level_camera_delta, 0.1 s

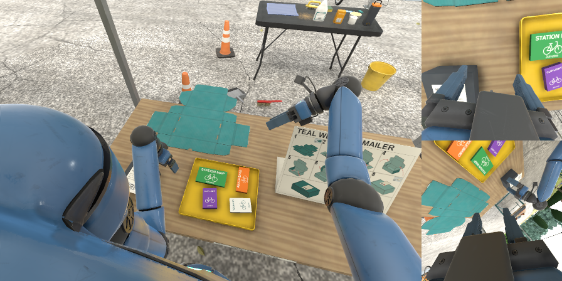R 212 510 483, -75 66 5, -47 -48 -74, 44. L -186 716 450, 11 98 18, 87 -1 -49, 94. Base. Head 32 51. Camera 1627, 0 78 62, 100 0 0

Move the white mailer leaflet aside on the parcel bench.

R501500500500500500500 L501500500500500500500 B519451516
